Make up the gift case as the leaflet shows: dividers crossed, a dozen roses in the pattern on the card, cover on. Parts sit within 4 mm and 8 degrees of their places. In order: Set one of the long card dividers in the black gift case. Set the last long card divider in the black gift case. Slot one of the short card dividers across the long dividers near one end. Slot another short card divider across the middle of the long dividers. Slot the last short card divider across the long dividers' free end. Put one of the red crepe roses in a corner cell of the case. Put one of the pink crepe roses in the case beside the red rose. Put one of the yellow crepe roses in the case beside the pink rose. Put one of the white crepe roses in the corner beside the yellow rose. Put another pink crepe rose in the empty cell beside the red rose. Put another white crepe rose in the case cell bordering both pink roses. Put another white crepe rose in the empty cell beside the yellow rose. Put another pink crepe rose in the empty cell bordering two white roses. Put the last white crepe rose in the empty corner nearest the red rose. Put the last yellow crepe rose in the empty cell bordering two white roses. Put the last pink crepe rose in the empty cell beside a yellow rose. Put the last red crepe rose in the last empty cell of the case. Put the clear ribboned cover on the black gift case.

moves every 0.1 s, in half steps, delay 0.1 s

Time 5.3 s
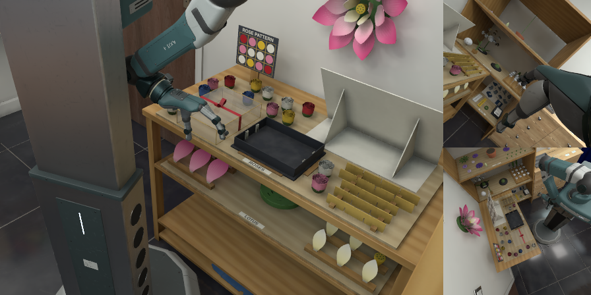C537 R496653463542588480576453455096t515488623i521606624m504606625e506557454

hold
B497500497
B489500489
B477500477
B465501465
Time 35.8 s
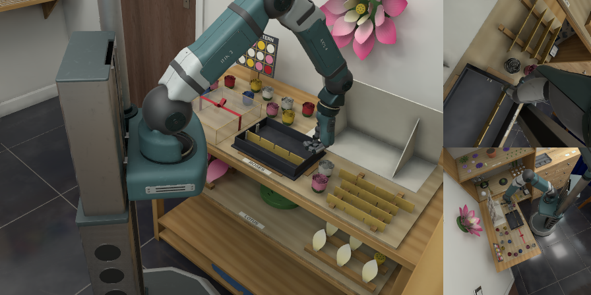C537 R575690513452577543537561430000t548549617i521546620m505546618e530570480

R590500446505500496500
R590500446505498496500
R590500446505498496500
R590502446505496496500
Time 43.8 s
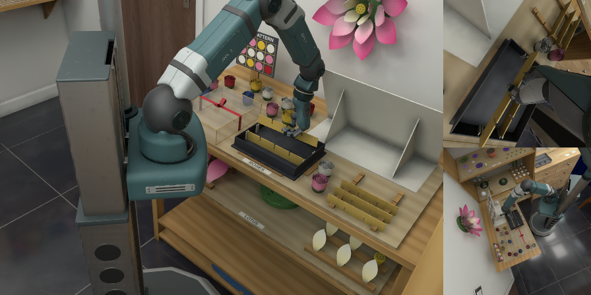C537 R561697540449579535540558429000t537558614i520546620m505546618e525577497

R499516502
R496520502
R496516502
R497510501
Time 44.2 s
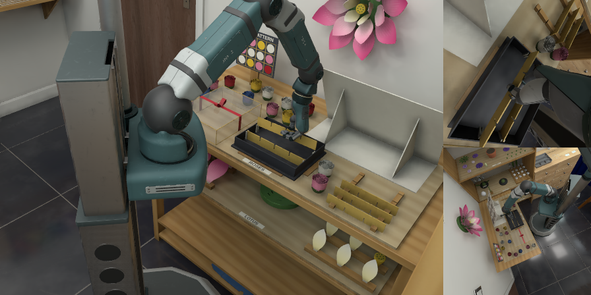C537 R561700540449579535540558429000t537558614i520546620m505546618e526579498

R500506500
R500508500
R503514499
R503522499
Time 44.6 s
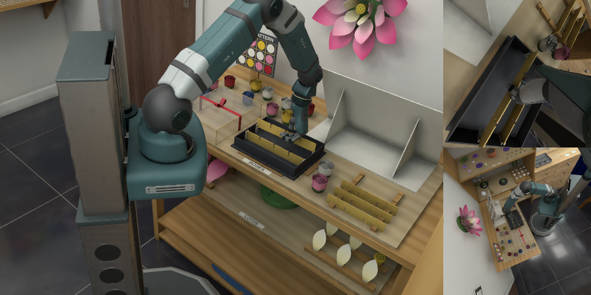C537 R561702540449579535540558429000t537558614i520546620m505546618e527580499

R501526498
R500526500
R502516501
hold
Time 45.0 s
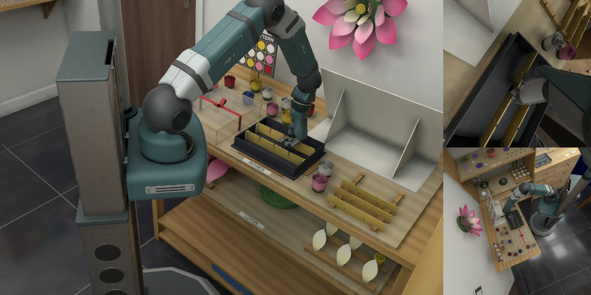C537 R561707540449579535540558429000t537558614i520546620m505546618e528583500

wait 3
Rt504489505i500499500
Ri500499500
Rt504489504i500501500
Rt504493502i500501500
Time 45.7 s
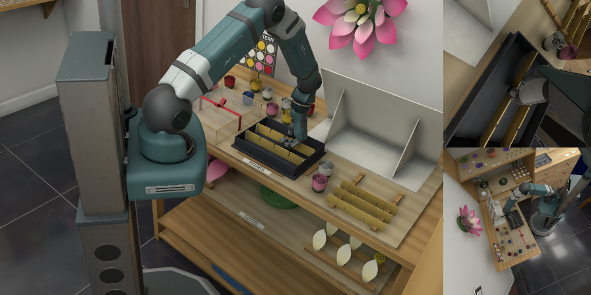C537 R561707540449579535540558429000t540551618i520545620m505546618e529583500

R501500503t504499499i500501500
Rt504502498i500499500
R501500503t504503498i500499500
Rt504502498
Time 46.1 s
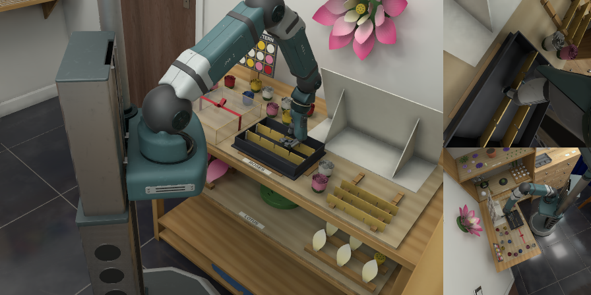C537 R561707540449579535540558429000t545547618i520546620m505546618e529583500

Rt504502498
Rt504501498
Rt504501499
Rt504501499
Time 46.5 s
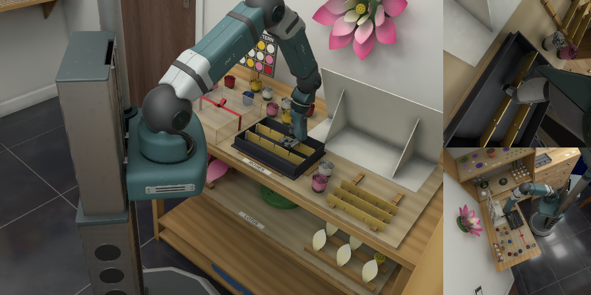C537 R561707540449579535540558429000t550549616i520545620m505546618e529583500

R501498503t504500499
R501490503
R500476500
R500456500
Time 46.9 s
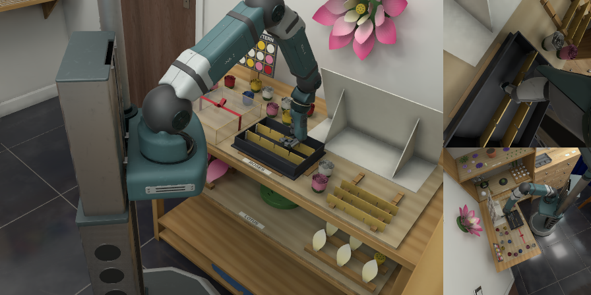C537 R561707540449579535540558429000t554550615i520546620m505546618e528583500

R500442500i500499500
R498450499t499500500
R500466500t496500501
R500482500t495500502
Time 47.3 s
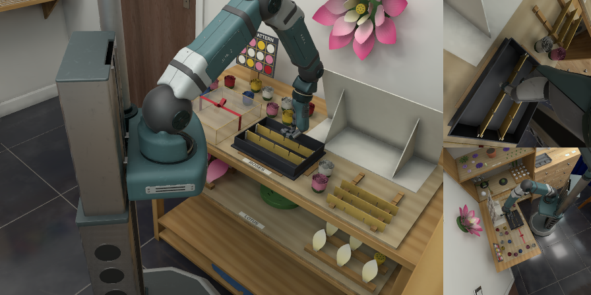C537 R561697540449579535540558429000t555549615i520545620m505546618e525577497

hold
Rt498500501
hold
hold
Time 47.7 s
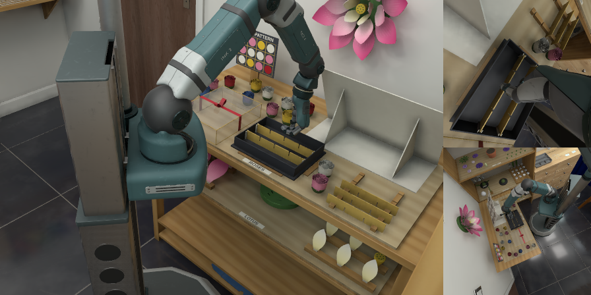C537 R561695540449579535540558429000t550549617i520545620m505546618e524576496

R502488497t498500500
R508478491
R525476469502502501500
R546484446504502500500
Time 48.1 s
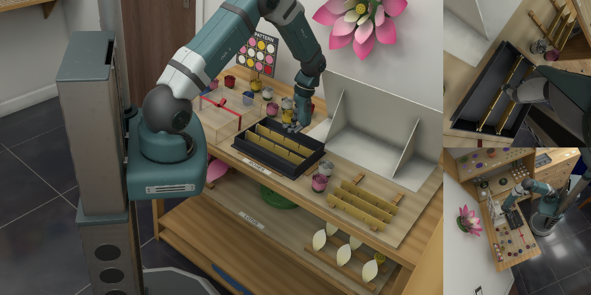C537 R562692539449578535540558429000t548549617i520545620m505546618e524575495

R562492425506502501500
R570498416506502501500
R572500413507502500500
R571500414505502499500
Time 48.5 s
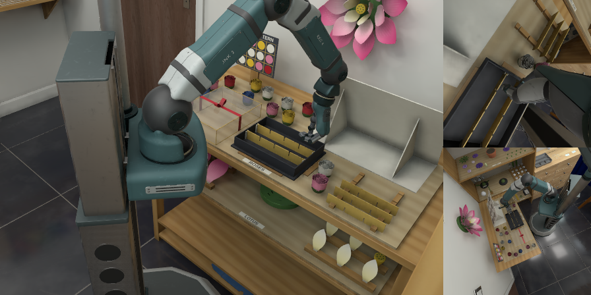C537 R573690525449577539539560430000t548549617i520545620m505546618e529574487

R570500416505502499500
R570502416505502499500
R571502414505500499500
R571500414505498499500
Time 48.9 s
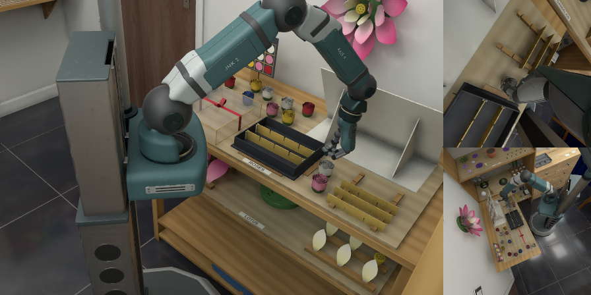C537 R590690504450575543538563433000t548549617i520545620m505546618e537576476

R570500416504498498500
R572502417505498496500
R568514419505498496500
R561524427504498498500
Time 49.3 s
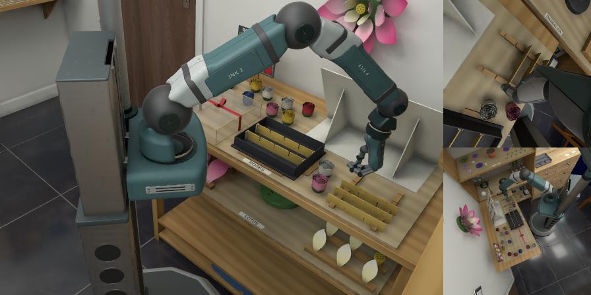C537 R604690489451575545540565435000t548549617i520545620m505546618e544581467

R542532453
R519532479501498498500
R505522496
hold
